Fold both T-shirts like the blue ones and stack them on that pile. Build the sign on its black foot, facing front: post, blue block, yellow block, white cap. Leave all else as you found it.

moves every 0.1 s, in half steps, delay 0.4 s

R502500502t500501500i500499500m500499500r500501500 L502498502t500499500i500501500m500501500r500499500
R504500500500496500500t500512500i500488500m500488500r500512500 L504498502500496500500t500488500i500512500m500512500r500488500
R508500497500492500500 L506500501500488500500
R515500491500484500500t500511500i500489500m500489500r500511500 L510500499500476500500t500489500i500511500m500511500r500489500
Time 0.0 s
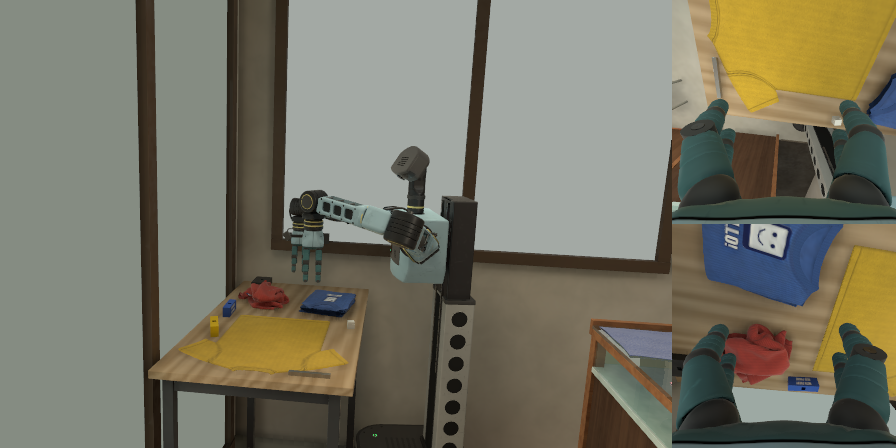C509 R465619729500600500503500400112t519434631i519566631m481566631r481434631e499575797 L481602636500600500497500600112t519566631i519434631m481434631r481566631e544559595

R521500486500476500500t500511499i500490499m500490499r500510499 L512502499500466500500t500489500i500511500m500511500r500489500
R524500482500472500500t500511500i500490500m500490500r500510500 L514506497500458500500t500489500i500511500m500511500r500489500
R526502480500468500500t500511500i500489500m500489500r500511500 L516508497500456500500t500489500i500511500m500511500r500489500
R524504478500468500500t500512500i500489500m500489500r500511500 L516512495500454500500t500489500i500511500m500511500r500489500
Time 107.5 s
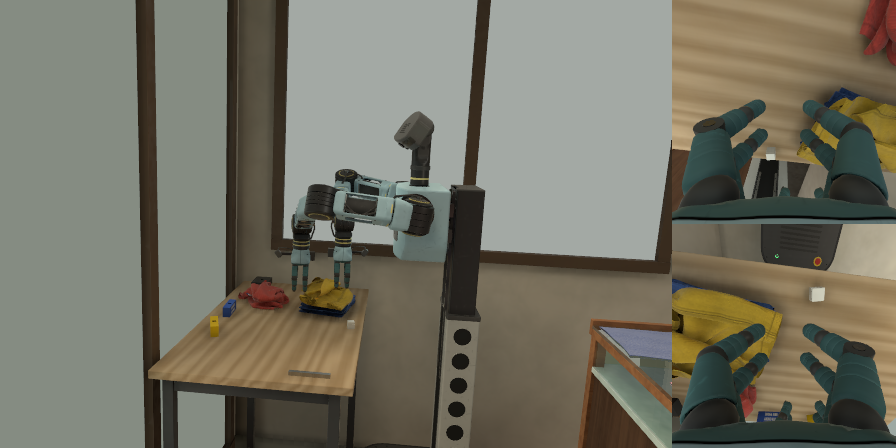C509 R505628701500600500496500400038t519473631i519527631m481527631r481473631e509544771 L470630696500600499503501600038t519527631i519473631m481473631r481527631e487548629

R497562516500522500500 L520560546502524502500
R499554510500514500500 L514552529502516502500
R501536506 L507536515
hold
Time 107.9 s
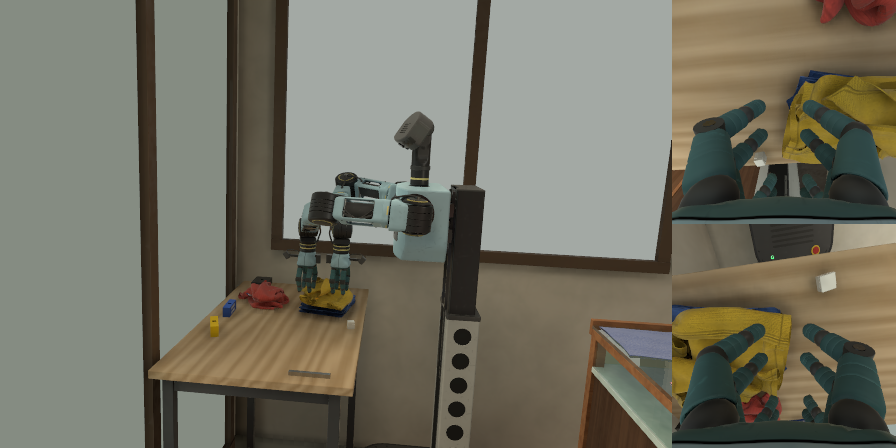C509 R504636705500600500474500404038t519473631i519527631m481527631r481473631e509548773 L475637711501600500526500597038t519527631i519473631m481473631r481527631e491556643

R502508500502502502500
L502502498
hold
R502498498500500500500
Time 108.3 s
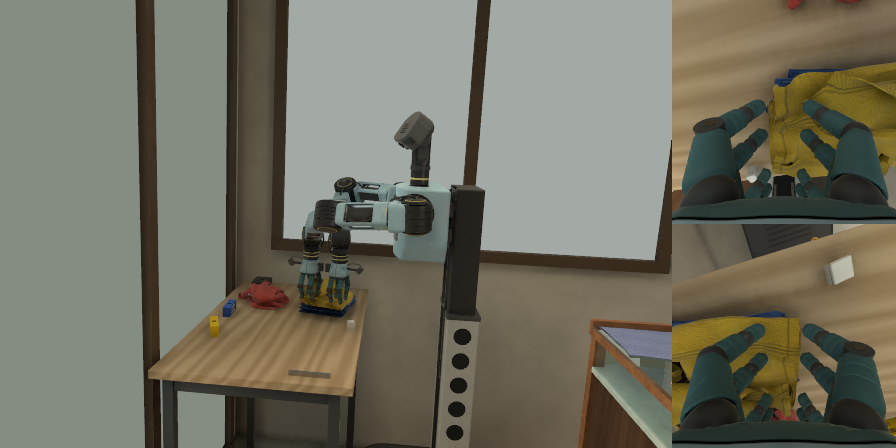C509 R503644707501600500466500406038t519473631i519527631m481527631r481473631e509553773 L477644717500600500535500594038t519527631i519473631m481473631r481527631e493561647

hold
hold
L502498496
L503498494
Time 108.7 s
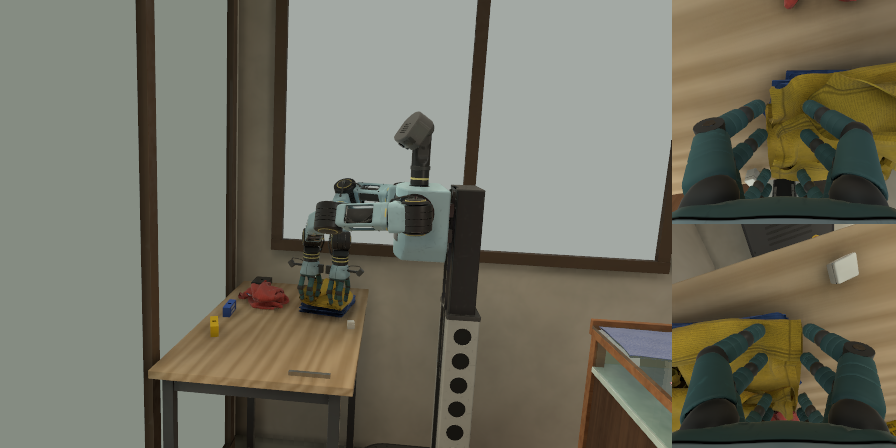C509 R503645707500600500465500406038t519473631i519527631m481527631r481473631e509553773 L477645717500600500535500594038t519527631i519473631m481473631r481527631e493561648

hold
hold
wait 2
R502504496 L500502496
R500508496 L500506496
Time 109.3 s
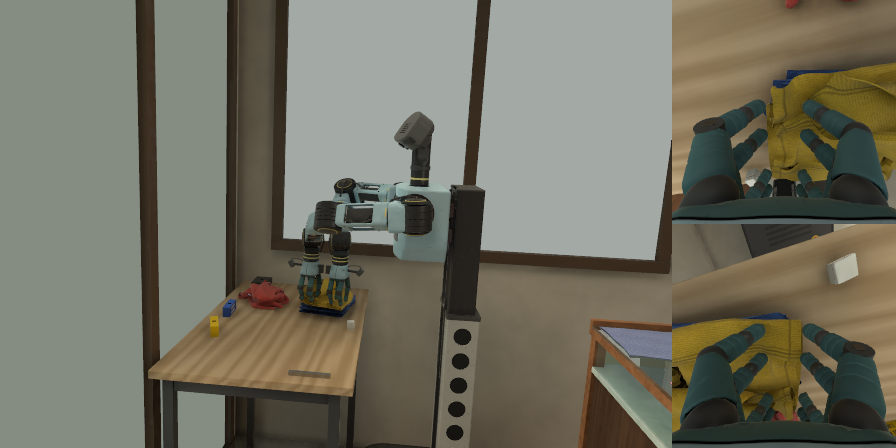C509 R503645707500600500465500406038t519473631i519527631m481527631r481473631e509553773 L477645716500600500535500594038t519527631i519473631m481473631r481527631e493561647

R500512496 L500512496
R500516496 L500516496
R502518496 L500518496
R502520496 L500518496
R502520498 L501518494
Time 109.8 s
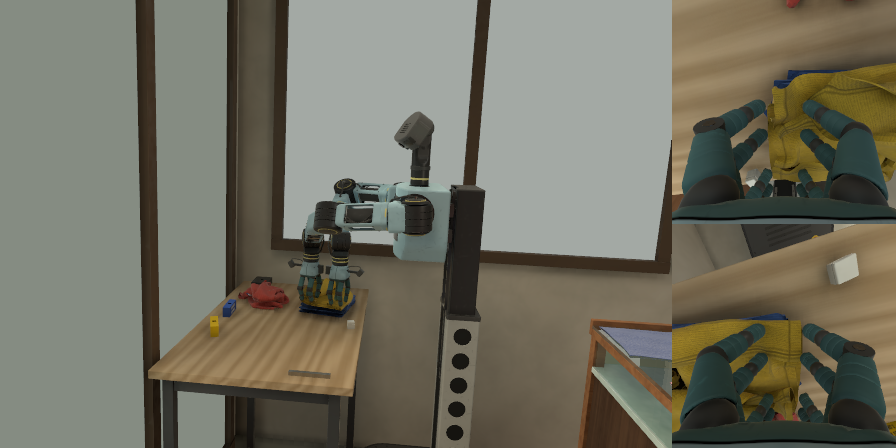C509 R503646707500600500465500406038t519473631i519527631m481527631r481473631e509553773 L477646716500600500535500594038t519527631i519473631m481473631r481527631e493561647

R502518498 L501518494
R502516498 L501518494t500500501
R502518498 L501518494
Rr500500501 L501518494
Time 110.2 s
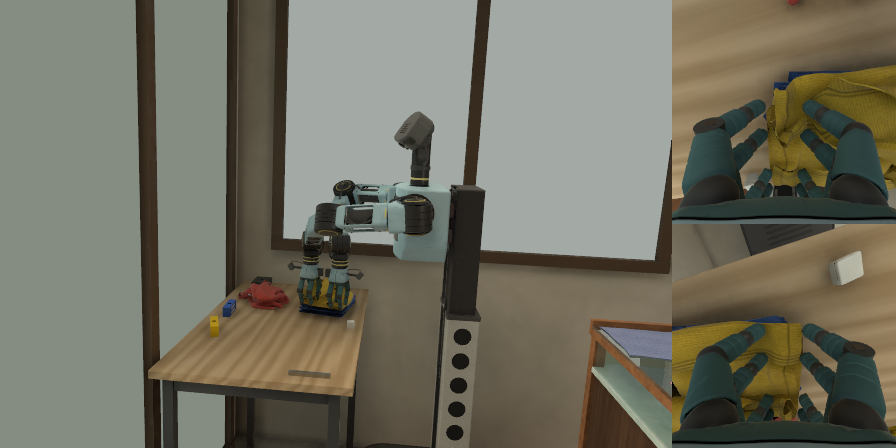C509 R503649707500600500466500406038t519473631i519527631m481527631r481473631e508555772 L476648716500600501535499594038t519527630i519473631m481473631r481527631e493562647

hold
hold
R502516502t500496501r500497502 Lt500504502
Rt499494502r500494503 Lt500506503r500500501
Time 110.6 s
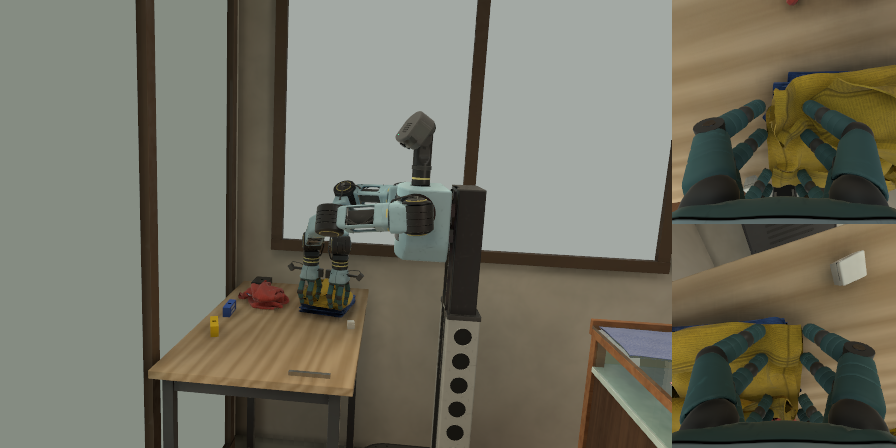C509 R503649706500600501466501406036t519474630i519527631m481527631r481474630e508555771 L477649716499600502535498594037t519526630i519473631m481473631r481527631e493563647

Rt499492502r500491503 Lt500509503
Rt499490503r500488504 Lt500512504
Rt500488503r500485504 Lt500516504
Rt500487503r500483504 Lt500518505r500503501
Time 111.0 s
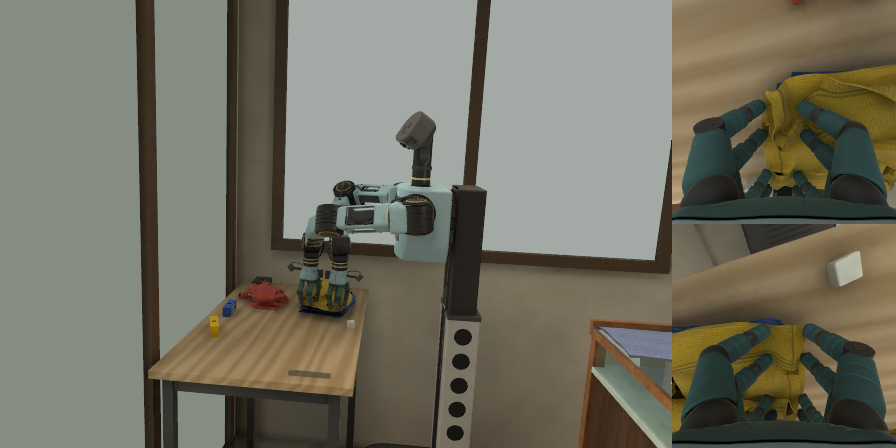C509 R503649705500600501466501406032t519479629i519527631m481527631r481481629e508556771 L476649715499600503535498594030t518519629i519473631m481473631r481526631e493563646

Rt500498502i500496500m500495500r500496504 Lt500506504i500504500m500504500r500496500
R503516510t500503501i500495500r500501502 L503516506t500500502
R503516510t501504500m500495500r500502501 L503516506t500499502i500505500m500504500r500495500
R503516512t501503501i500495500m500495500r500501502 L505516508t500501502i500505500m500504500r500496500
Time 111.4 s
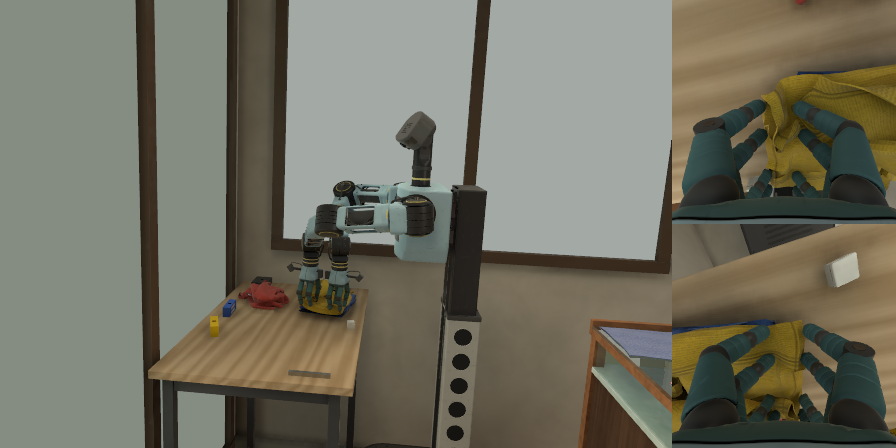C509 R503649705500600501466501406035t518476631i519527631m481527631r481480630e508556771 L476649715499600502534498594030t518519629i519473631m481473631r481526631e493563646

R505512514t500502501i500495500m500495500r500498503 L505514512t500503503m500504500r500498501
R505510516t500501502m500495500r500496505 L507512513t500504504i500505500m500504500r500499501
R505508514t500502501i500496500m500495500r500495505 L509510513t500505505i500505500m500504500r500501502
R505508512t500503501i500496500m500494500r500494506 L507510511t500504504i500505500m500504500r500506502
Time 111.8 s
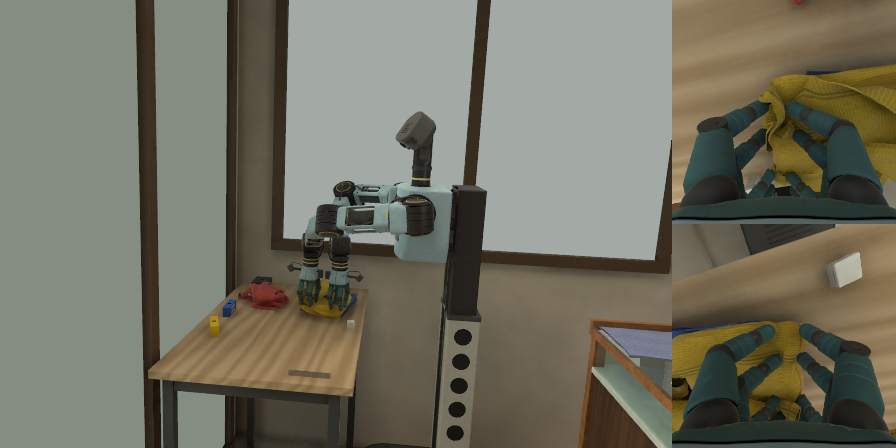C509 R503650705500600501465501406021t519485630i519522631m481522631r481493626e508556771 L476649715499600501534499594012t518506627i519478631m481477631r481515629e493563647

R503506510t500504500i500496500m500493499r500495505 L507510509t500503504i500505500m500504501r500506503
R503504508t500504500i500496500m500493499r500496504 Lt500502503i500505500m500504500
R503504508t500505500i500496500m500492499r500497504 L507510507t500501503i500506500m500505500
R503504510t500505500i500496500m500497499r500497504e502494504 L507510509t500500503i500507499m500506500
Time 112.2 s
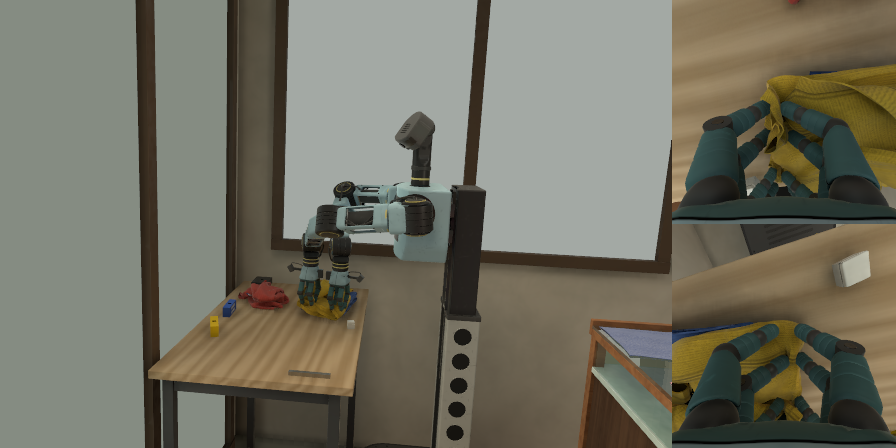C509 R504651707500600500466500406012t519489631i519517631m481519632r481499627e509556772 L476649717500600501534499594005t519503628i519482631m481482631r481511629e494564648

R503504510t500505500i500496500r500498503 L507510509i500503499
R503506510t500505500i500496500r500499503 L507510509t500500502m500506500
R503506510t500504500i500496500 L507510509i500505498m500506500
Ri500495500 Lm500507499
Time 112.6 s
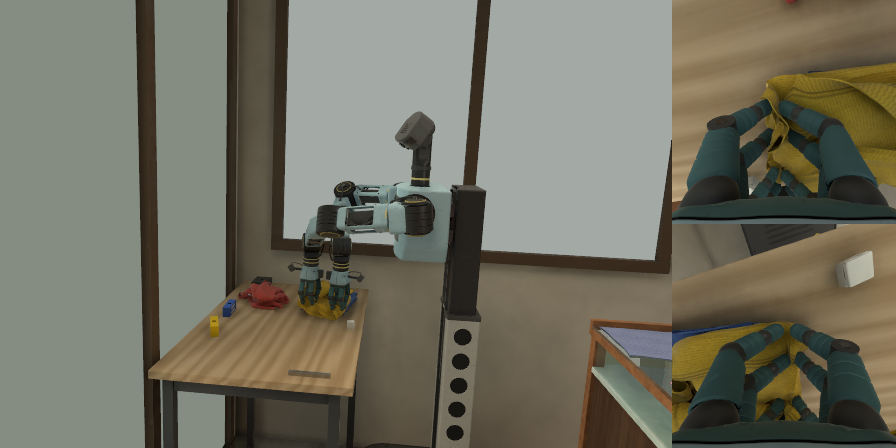C509 R504651708500600500466500406002t519494631i519513631m481518633r481501628e509556773 L477649717499600501534500594002t519500629i519482633m481485631r481510628e494564649

Rm500495498 Li500506498m500508499r500508503
Ri500493499m500495498 Lm500509499
Ri500492499 Lt500495497i500519493m500516492r500494498
Rm500496499 Lt500486491i500533484m500529482r500480490
